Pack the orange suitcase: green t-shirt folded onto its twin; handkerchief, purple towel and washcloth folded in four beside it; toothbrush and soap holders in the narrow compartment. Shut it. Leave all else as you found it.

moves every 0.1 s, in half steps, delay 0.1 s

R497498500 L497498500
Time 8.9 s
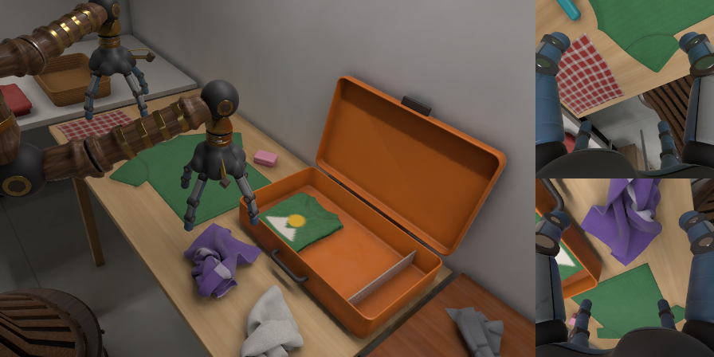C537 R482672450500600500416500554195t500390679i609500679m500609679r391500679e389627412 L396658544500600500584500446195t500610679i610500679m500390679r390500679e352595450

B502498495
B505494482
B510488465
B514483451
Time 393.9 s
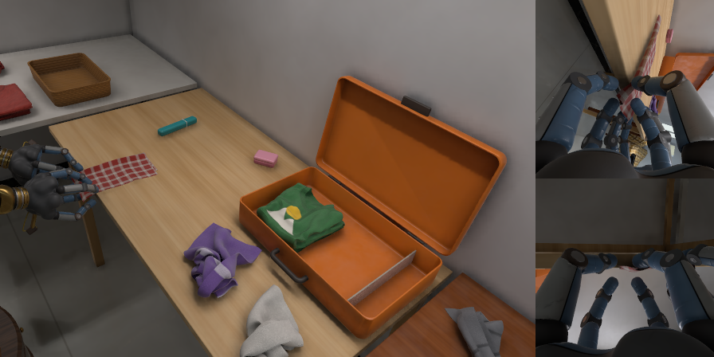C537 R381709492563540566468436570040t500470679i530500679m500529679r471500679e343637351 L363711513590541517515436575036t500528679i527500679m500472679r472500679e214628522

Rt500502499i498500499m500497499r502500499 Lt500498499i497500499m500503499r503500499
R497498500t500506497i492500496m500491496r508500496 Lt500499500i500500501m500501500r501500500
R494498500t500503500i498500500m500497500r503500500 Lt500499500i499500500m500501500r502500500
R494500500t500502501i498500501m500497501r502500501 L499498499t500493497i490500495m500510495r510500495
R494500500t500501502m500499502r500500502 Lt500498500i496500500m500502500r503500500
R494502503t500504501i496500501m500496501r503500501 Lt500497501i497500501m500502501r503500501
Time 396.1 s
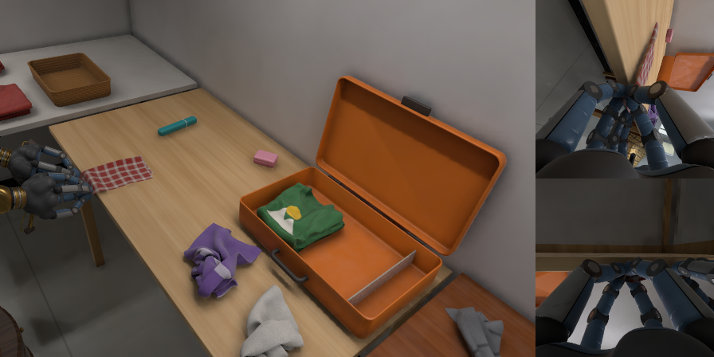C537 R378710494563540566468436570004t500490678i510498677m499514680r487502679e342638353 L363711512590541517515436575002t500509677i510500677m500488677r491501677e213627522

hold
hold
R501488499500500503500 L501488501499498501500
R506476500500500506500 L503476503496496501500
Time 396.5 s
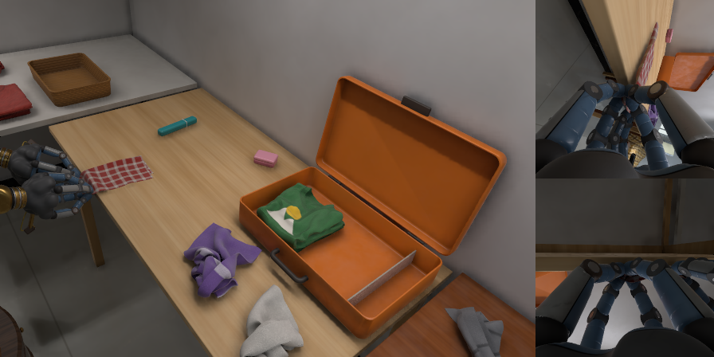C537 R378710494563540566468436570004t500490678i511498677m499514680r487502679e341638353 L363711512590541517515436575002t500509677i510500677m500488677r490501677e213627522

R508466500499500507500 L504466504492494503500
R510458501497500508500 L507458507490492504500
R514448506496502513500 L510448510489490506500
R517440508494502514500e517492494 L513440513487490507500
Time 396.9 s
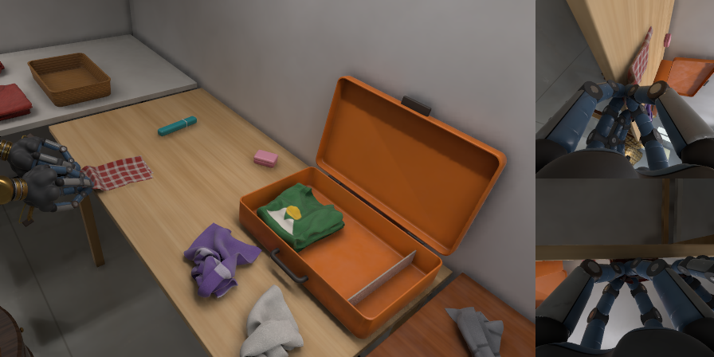C537 R379704494560545566471435570004t500490678i511498677m499514680r487502679e345636350 L364704513588544518513441579002t500509677i510500677m500488677r490501677e214624528

R521434510494502514500e518492499 L516434516483490509500
R523430511494502514500e521492504 L517432520482488507500
R524428513493502516500e523494511 L520430520483488509500
R525428514493502516500e520496517 L520430520482488510500
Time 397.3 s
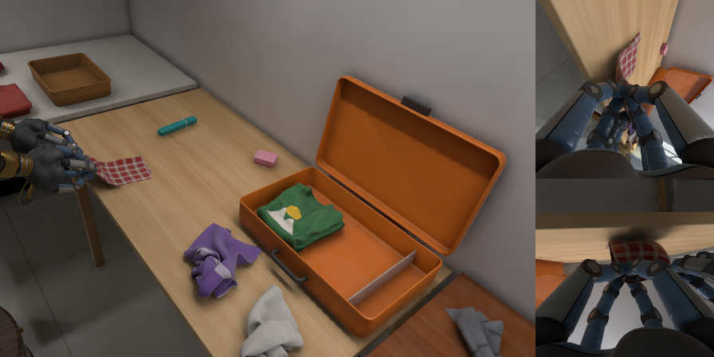C537 R383690497556554563480435573004t500490678i511499677m499514680r487502679e349634350 L368690517584551519509452587002t500509677i510500677m499488677r490501677e219615540

R525428514493502516500 L518430521480490509500
R525428514493502516500 L520428523480490509500
R525428514493502516500 L521428521480490509500
R525428514492502517500 L521430521480492511500e537446545
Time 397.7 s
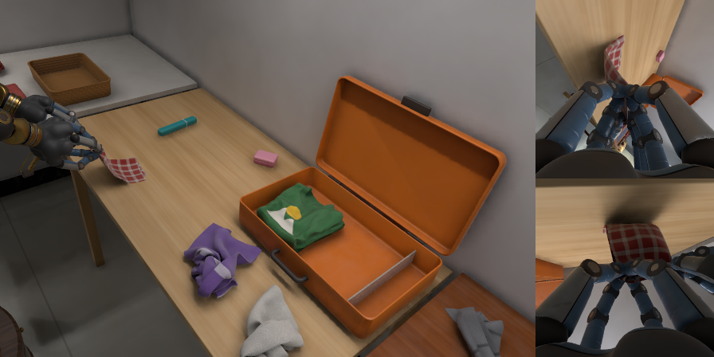C537 R388675501549564559489437577004t500490678i511499677m500514680r487502679e353634355 L372675521579559517505466594002t500509677i510500677m499488677r489501677e226605551

R525428514492502517500 L521430521482494513500e538438547
R525430511492502514500 L521428521483494511500e542428548
R525430511490500513500 L521428521489498511500
R528428511490500513500 L521428518492502514500
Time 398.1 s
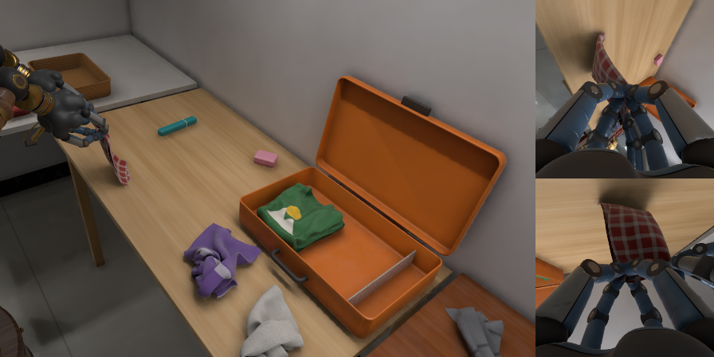C537 R393660505540574554497442581004t500490678i511499677m500514680r487502679e357633365 L377660524573568511503481598002t500509677i510500677m499488677r490501677e234592561

R528428511492500511500e575460549 L524428518492502514500
R528430511492498511500 L524430518492502514500
R527432510490498513500 L523432517493502516500
R525436508490500513500 L520436517494502514500
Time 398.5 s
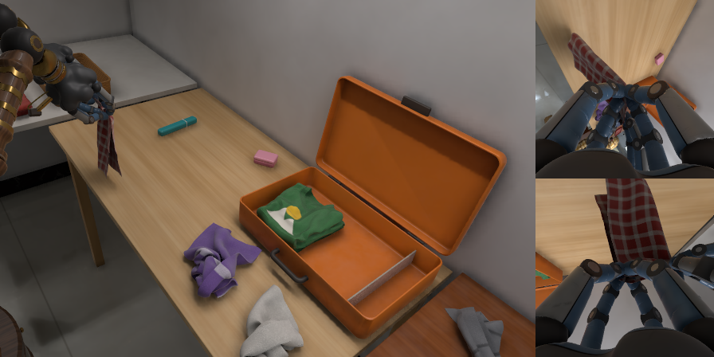C537 R398645508532581549501448585005t500490678i511498677m500514680r487502679e372625376 L382646528566575505506488599002t500509677i510500677m499488677r490501677e245572570

R521444507490500510500 L517444514493502513500
R517454506493500507500 L514454511493502510500
R514464503496500507500 L511464511496500507500
R511472500497500506500 L506472508497500506500
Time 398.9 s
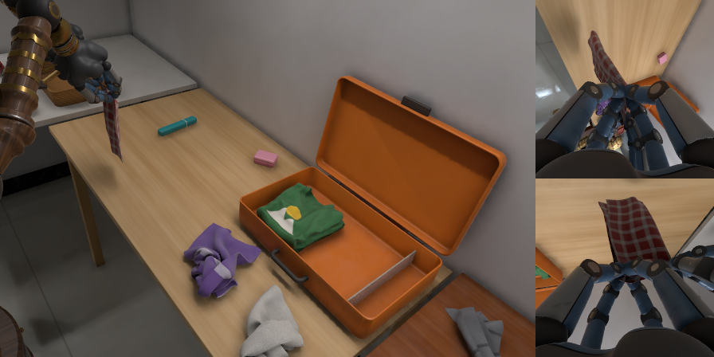C537 R402634510525586543505454589005t500490678i510498677m499514680r487502679e383616385 L387634530558581500509494599002t500509677i510500677m499488677r490501677e253557574

R508482500497500503500 L501484504
hold
hold
hold
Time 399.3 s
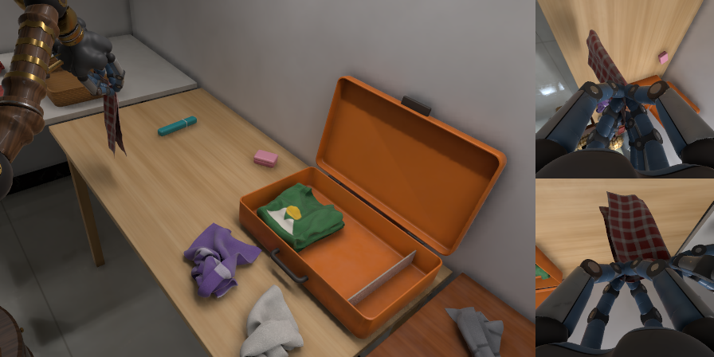C537 R403630511522588542505456590004t500490678i510499677m499514680r487502678e386613387 L388630531556583498510495599002t500509677i510500677m499488677r490501677e255553574

hold
hold
R503500494
hold
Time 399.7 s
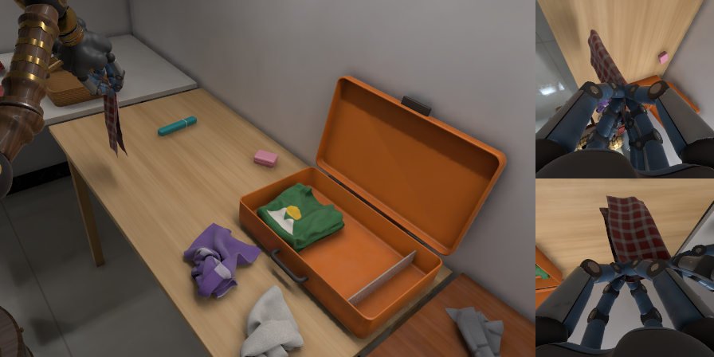C537 R403630511522588542505456590004t500490678i510499677m499514680r487502678e386613387 L388630531556583498510496599002t500509677i510500677m499488677r490501677e255553574

hold
hold
hold
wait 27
B501497500
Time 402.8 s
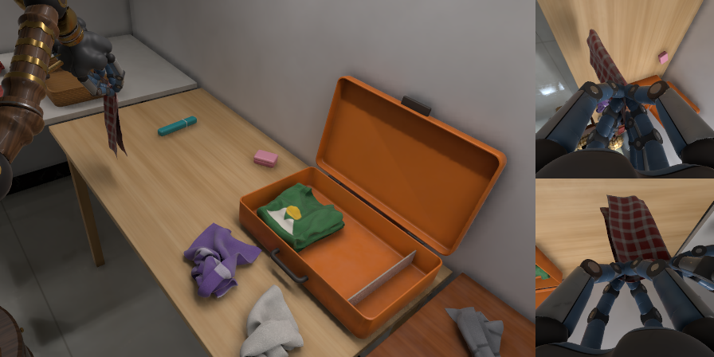C537 R403630511522588542505456590004t500490678i510499677m499514680r487502678e386613387 L388630531556583498510496599002t500509677i510500677m499488677r490501677e255553574

B504492500
B508486500
B511479500
B514473500
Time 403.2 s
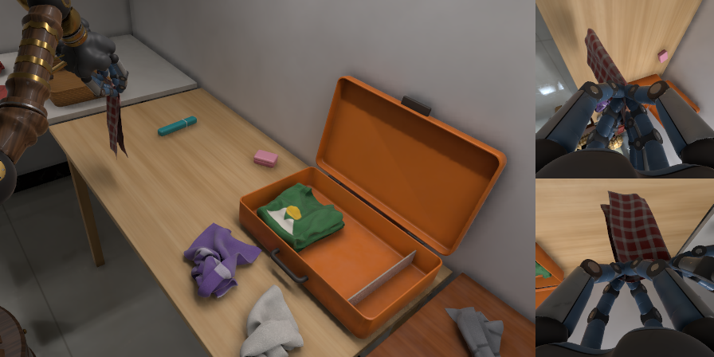C537 R407630509523588542505456590004t500490678i510499677m499514680r487502678e389613386 L392630529556582498510496599002t500509677i510500677m499488677r490501677e258553573

L503500500 B517468501
B520463501
B522458500
B525454500
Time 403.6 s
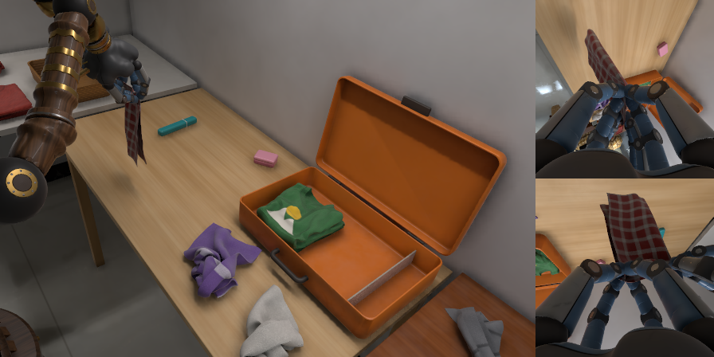C537 R424630503522588542505456590004t500490678i510499677m499514680r487502678e404613380 L408630522556583498509496599002t500509677i510500677m499488677r490501677e273553567

B527450501
B528446501
B530443500
B531441500
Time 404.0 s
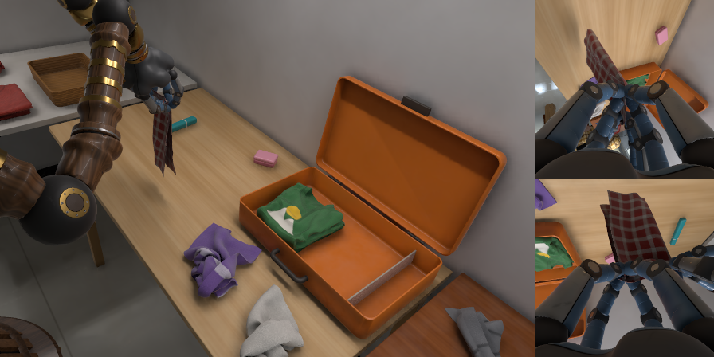C537 R447630493522588542505456590004t500490678i510499677m499514680r487502678e427613370 L432630513556583498509496599002t500509677i510500677m499488677r490501677e296553557

B532440501
B533439501
B533438500
B533438500
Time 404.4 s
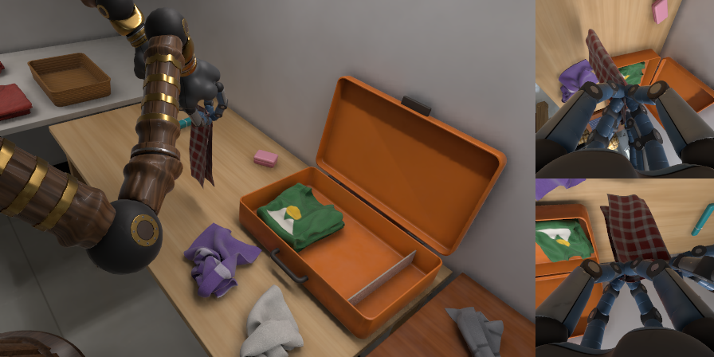C537 R476630481522588542505456590004t500490678i510499677m499514680r487502678e455613359 L460630501556583499509496599002t500509677i510500677m499488677r490501677e323553545

B532439501
B531440501
B531442500
B530446500
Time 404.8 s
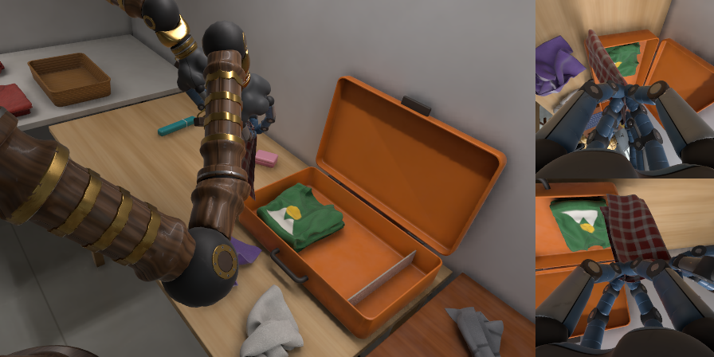C537 R504630469522588542505456590004t500490678i510499677m499514680r487502678e484613347 L488630489556583499509496600002t500509677i510500677m499488677r490501677e352553533

B527449501
B525452501
B523456500
B521461500
